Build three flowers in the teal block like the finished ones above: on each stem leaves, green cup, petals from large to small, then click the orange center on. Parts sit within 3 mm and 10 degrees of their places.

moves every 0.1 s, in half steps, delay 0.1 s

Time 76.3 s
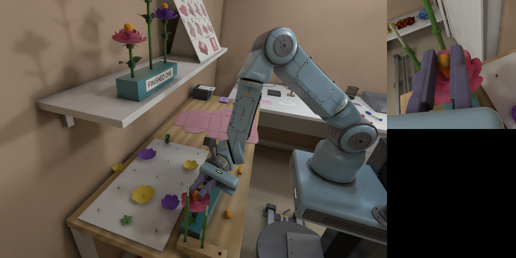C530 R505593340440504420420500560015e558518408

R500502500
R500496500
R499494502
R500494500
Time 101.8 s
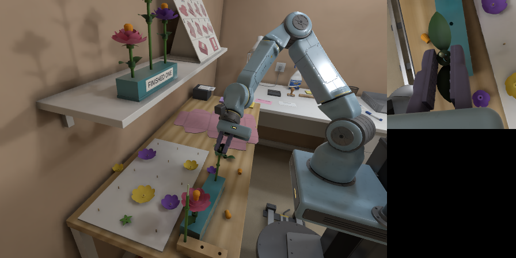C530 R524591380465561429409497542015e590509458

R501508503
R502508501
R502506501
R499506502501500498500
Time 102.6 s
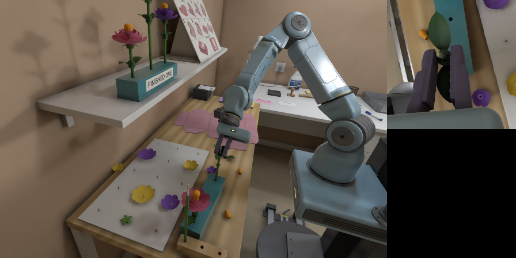C530 R524593379468566432409497541015e589509456

hold
R500500500503500499500
hold
hold
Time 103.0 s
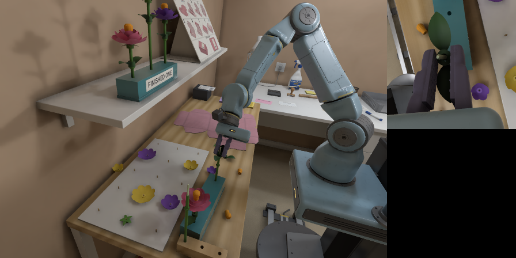C530 R524593379469571437409497541015e589502446

hold
hold
R498512504496502500500
R497522505494504499500
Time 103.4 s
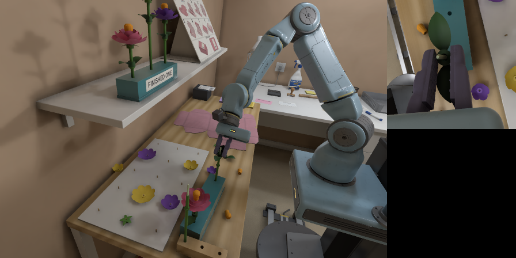C530 R524594379469571437409497541015e589502446

R497524505494502499500
R499522502
R499524502
R500524500
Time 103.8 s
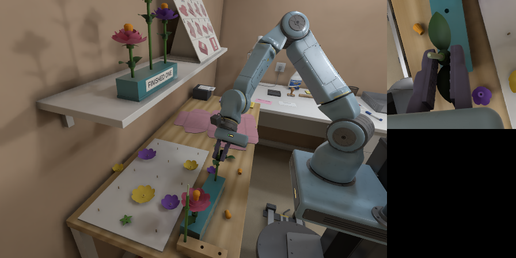C530 R523599380469569434409499542015e586509453

R500516500
R500508500
hold
R500502500
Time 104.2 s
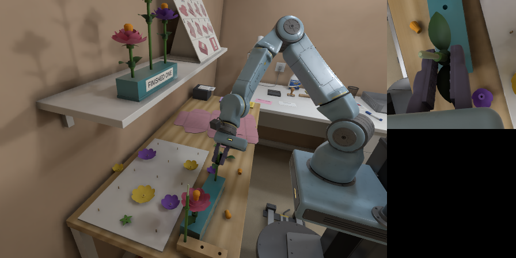C530 R523602380469569434409499542015e583512455

hold
hold
R500500500500500500509
hold
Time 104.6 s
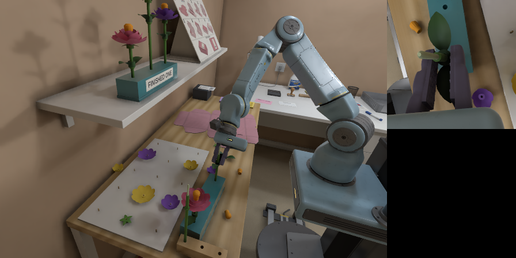C530 R524602380469569434409499542015e583512455

hold
hold
R500498504
R499492511
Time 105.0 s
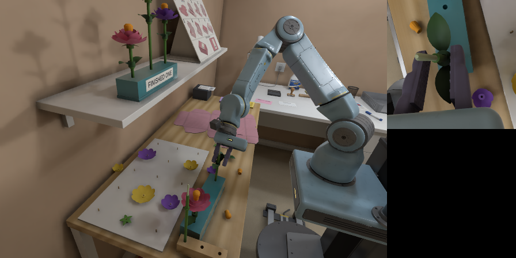C530 R524602380469569434409499542024e583512455

R500484518
R508476524
R509468531
R504464538497500501500
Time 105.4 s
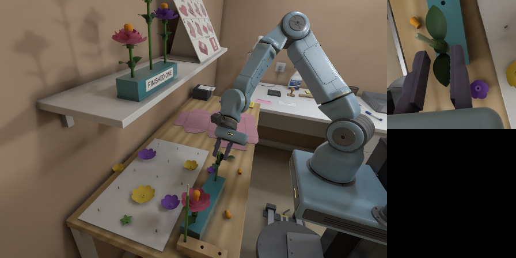C530 R525598385469569434409499542024e587509454

R486466542495500502521
R464474542494502504500
R438488532491506505500e484528523
R414502520486510506500
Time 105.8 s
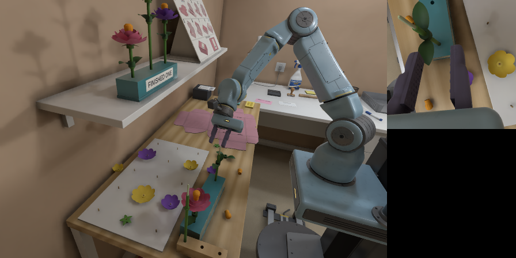C530 R519591393466565432410499543037e593505455

R404516504483512507500
R407526485486512506500
R412534466490514506500
R421538448494514504500
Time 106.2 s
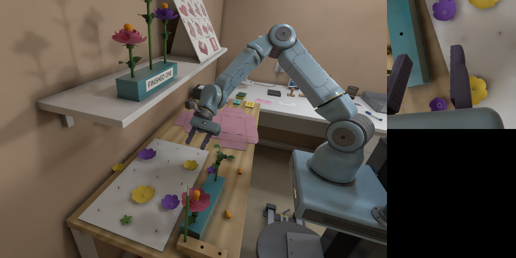C530 R499595393458556429414500551045e581519461

R427540435497516501500
R432540431504516497500
R433538429510516494500
R433538427512516490500
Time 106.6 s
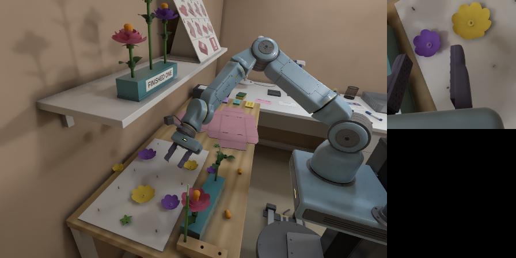C530 R483604379451556434420501560045e566530454

R437538429512516490500
R440540432512516490500
R441542435512514490500e457510370
R444542437511510492500e462522374
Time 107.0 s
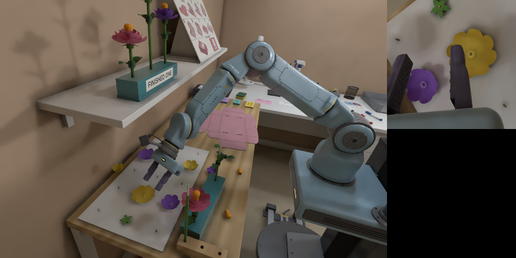C530 R469612364448565444427502569045e553531429

R455542447508504493500e471530396
R468538462504502496500
R476534472
R486524484
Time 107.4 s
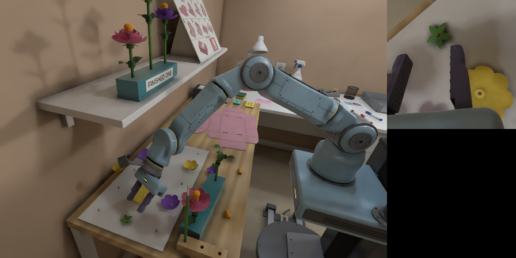C530 R460621354450570449430502571045e546537407

R493514492502500501500
hold
hold
hold
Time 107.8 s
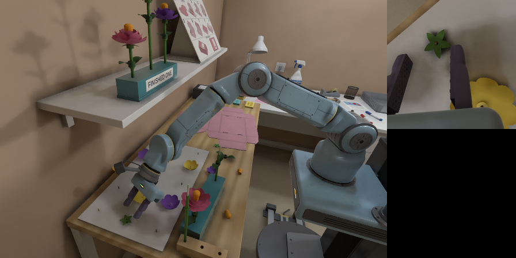C530 R458624352450570450430501571045e545541404

R496508498499500497500
R494516495
R493520492
R491520491
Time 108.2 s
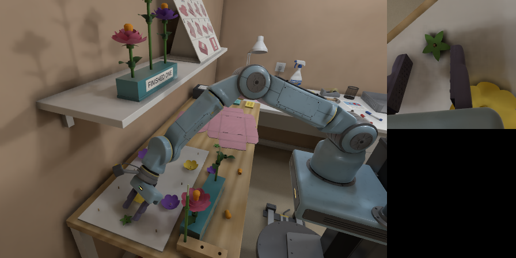C530 R457626352451571449430502571045e544543403

R493518492
R497514492
R498506495
R501504494
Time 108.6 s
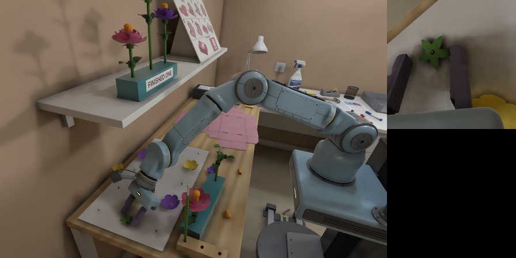C530 R456629350451571449430502571045e543546401

hold
hold
R500500500500500500487
hold
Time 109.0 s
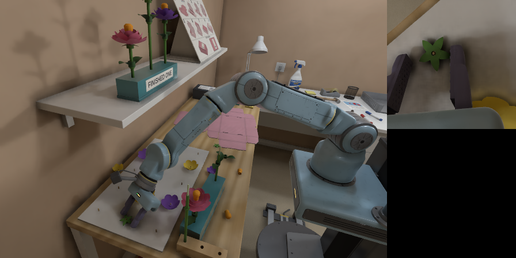C530 R456630350451571449430502571045e543547401

hold
hold
R500498500
R500486500500500500495
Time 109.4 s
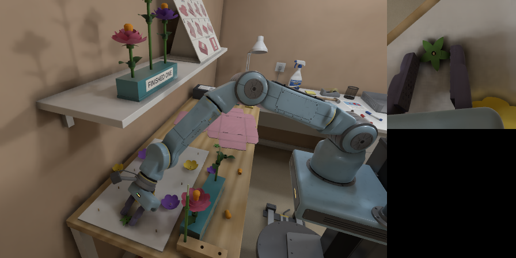C530 R456630350451571449430502571036e543547401

R500474500
R500478500
hold
hold
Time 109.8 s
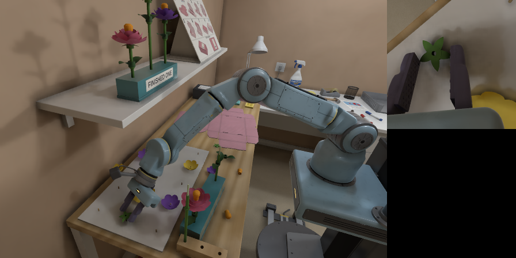C530 R456626350451571449430502571036e544544400

R500490500
R502476501500502500500
R509456504500504500500
R518440509500506500500
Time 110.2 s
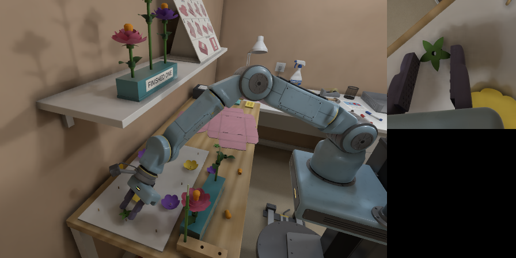C530 R457622350450571450431502572036e544542399

R537430520501516498500
R555428529502526496500
R570432535504530497500
R577442538504530497500
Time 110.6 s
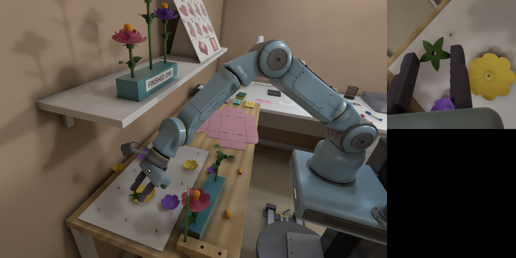C530 R466607355444572458442502581036e553525400

R583448539502532496500
R586450538501532498500
R587452532501532498500
R589450533501536498500
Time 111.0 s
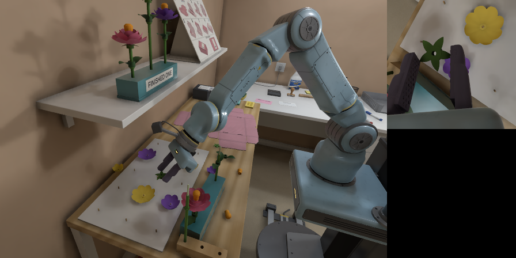C530 R485596363437573473463502593036e569507404

R589450533500536500500e591434478
R587454536499536502500e591442478
R588458543501536503500e590450484
R588464548501536503500e589456491
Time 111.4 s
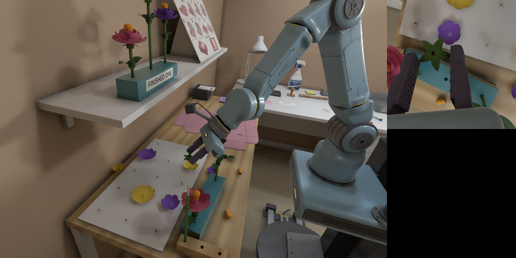C530 R505585371432572491489502599036e588492401

R582474552501530503500
R574482550499522502500
R561494544499512502500
R543506530
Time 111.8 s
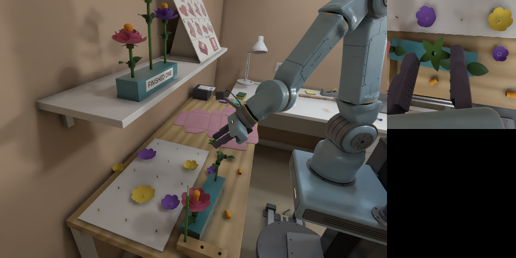C530 R522580382430571505509502600036e607484401

R523512516
R510510507
R502506501
hold
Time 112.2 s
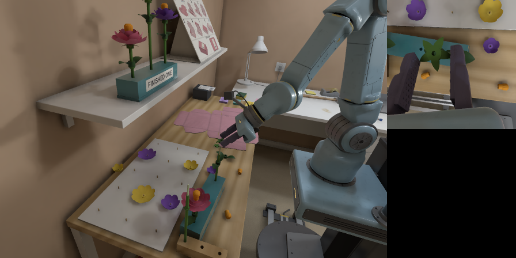C530 R527582385430571505509502600036e611483402

hold
R500506500
R500512500
R500514500503502499500
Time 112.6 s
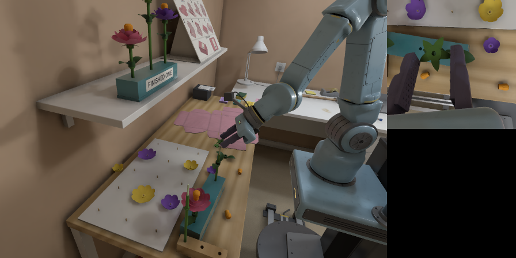C530 R527583385430571505509502600036e610483402

R500512500
R500510500500500500500
R499512502
R499518502
